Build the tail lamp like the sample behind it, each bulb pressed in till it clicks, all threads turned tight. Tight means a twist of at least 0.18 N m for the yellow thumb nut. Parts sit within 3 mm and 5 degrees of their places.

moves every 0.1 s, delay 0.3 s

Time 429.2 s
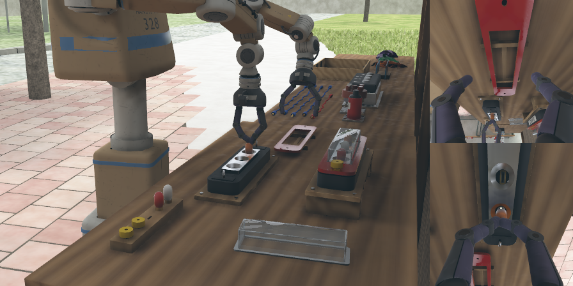C516 R521597587500600500406500535000t500491646i500503644e497501546 L570596670486591462593500464098t500558646i500443647e525507691

R464494454
R465498453
R466499453
R466499453
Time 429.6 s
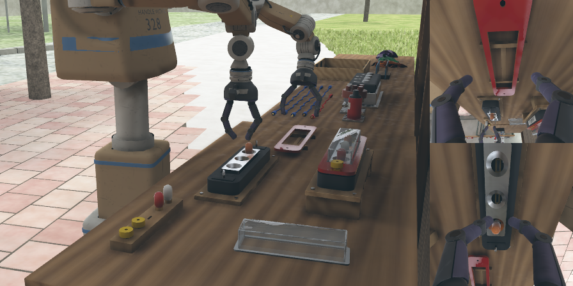C516 R512591575501600500407501535028t500477646i500521647e497496530 L570596670486591462593500464098t500558646i500443647e525506692

R464499453e479497454
R465499454500501501500e475497456
R465500453e470499455
R466500454e465501456
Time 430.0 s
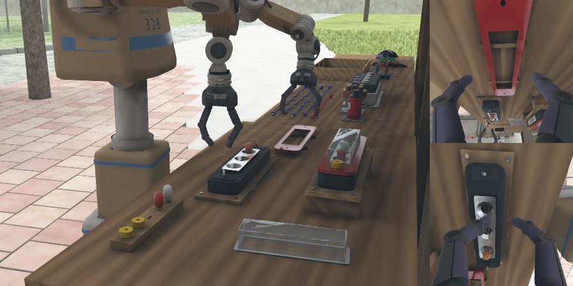C516 R498590555501600500406501535033t500475646i500525647e491495509 L570596670486591462593500464098t500558646i500443647e525507691

R465499453e459501456
R466500455e454501459
R468502458
R475507467
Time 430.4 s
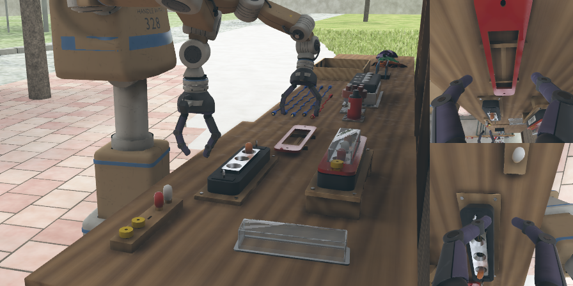C516 R486590538500600500407500536033t500475646i500525647e478495490 L570595670486591462593500464098t500558646i500443647e525506691

R482509477
R491506488
hold
hold
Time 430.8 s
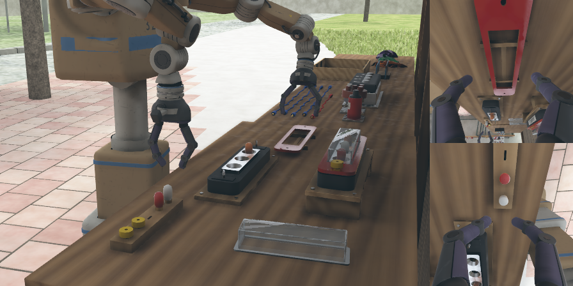C516 R472592519500600500407500536033t500475646i500525647e458496475 L570595670486591462593500464098t500558646i500443647e525507691

R499499501
R499501501
R499508501
R500515501
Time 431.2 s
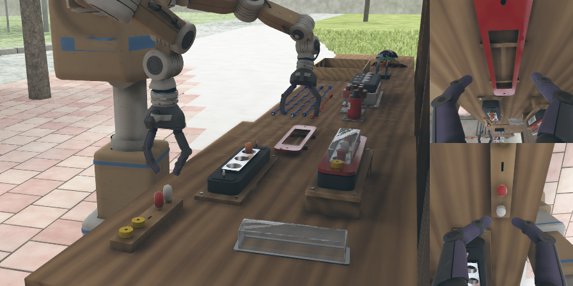C516 R470594516500600500407500536033t500475646i500525647e453497473 L570596670486591462593500464098t500558646i500443647e525507691

R500519501
R500520501e501517502
R499518501e499517501
R499514501e500512501
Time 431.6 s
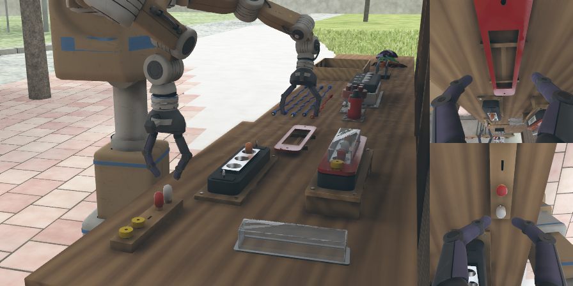C516 R470596516500600500407500536033t500475646i500525647e454500473 L570595670486591462593500464098t500558646i500443647e525507691

R499508500
hold
hold
Rt500507500i500493500
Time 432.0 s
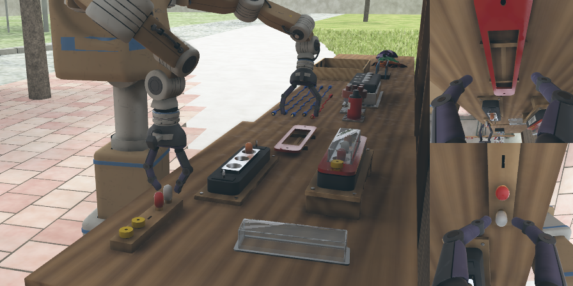C516 R470605516500600500407500536033t500475646i500525647e455506474 L570596670486591462593500464098t500558646i500443647e525507691

R499499501t500503499i500497499
Rt500506498i500491497
Rt500505500i500495500
Rt500503501
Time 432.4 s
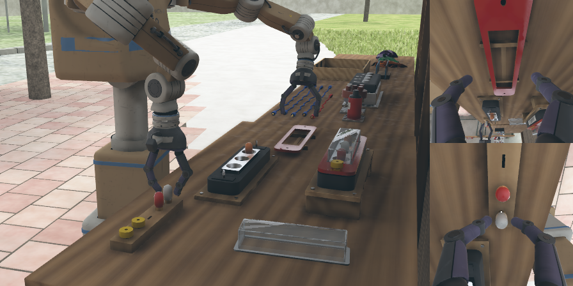C516 R470606516500600500407500536027t500478646i500522647e454507474 L570595670486591462593500464098t500558646i500443647e525507691

Rt500500501i500503501
Rt500502499i500495498
Rt500508496i500488495
Rt500514494i500480492
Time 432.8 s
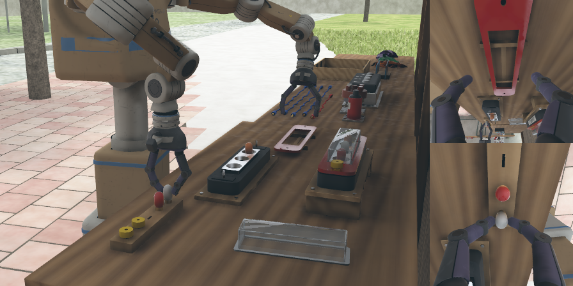C516 R470606516500600500407500536019t500482646i500518647e454507474 L570596670486591462593500464098t500558646i500443647e525507691

Rt500513495
Ri500482493
hold
hold
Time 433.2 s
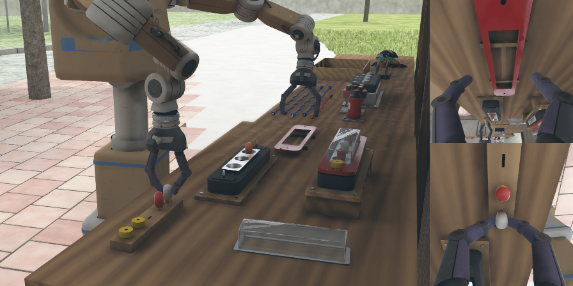C516 R470606516500600500407500536015t500484645i500516645e454507474 L570596670486591462593500464098t500558646i500443647e525507691

hold
hold
R499499502
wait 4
R499497501
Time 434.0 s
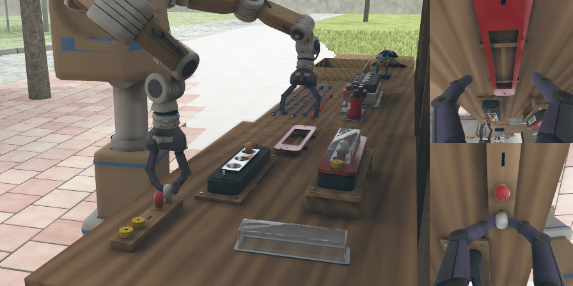C516 R470606517500600500407500536015t500484645i500516646e455507474 L570596670486591462593500464098t500558646i500443647e525507691

R499489501
R499480501
R501473503
R505469507
R512467517
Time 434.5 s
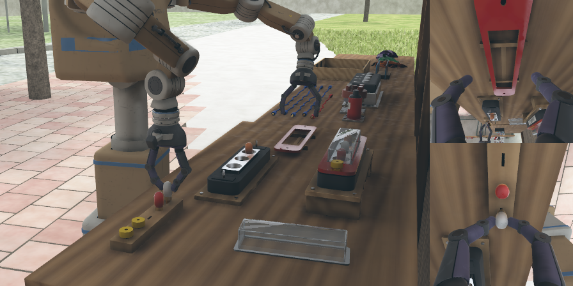C516 R470603517500600500407500536015t500484645i500516646e455506474 L570596670486591462593500464098t500558646i500443647e525507691

R520467526
R527478535e546483530
R532490541e549489538
R533497543500499500500e545497542
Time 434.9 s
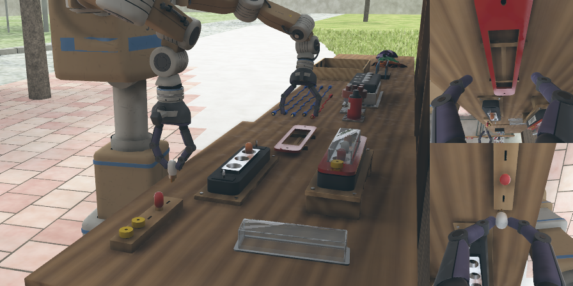C516 R474591521500600500407500536015t500484645i500516646e459499475 L570595670486592462593500464098t500558646i500443647e525507691

R534499544e539500542
R534499544e534500542
R533499543e528500542
R533499542e524500542
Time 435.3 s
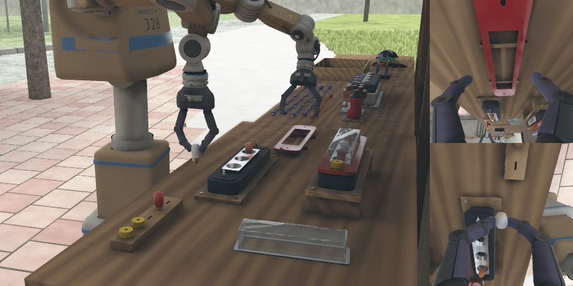C516 R488587538500600499406500535015t500484645i500516646e478494490 L570596670486591462593500464098t500558646i500443647e525507691

R534500542
R533503540
R530509538
R523512529
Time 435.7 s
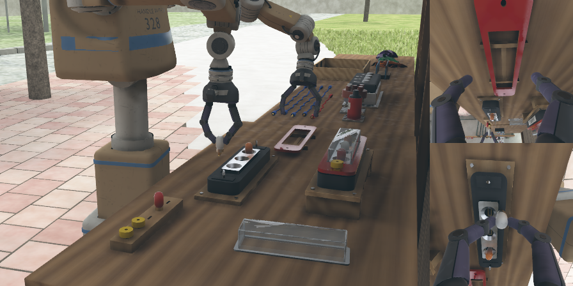C516 R502587556499600499407500536015t500484645i500516646e491494508 L570596670486591462593500464098t500558646i500443647e525507691

R514513518
R506508507
hold
hold
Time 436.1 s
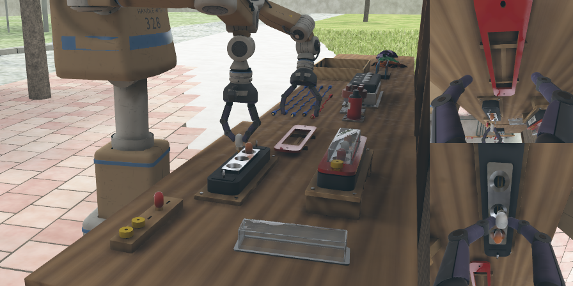C516 R514591571499600500407499535015t500484645i500516646e496497526 L570596670486591462593500464098t500558646i500443647e525506691

hold
hold
hold
hold
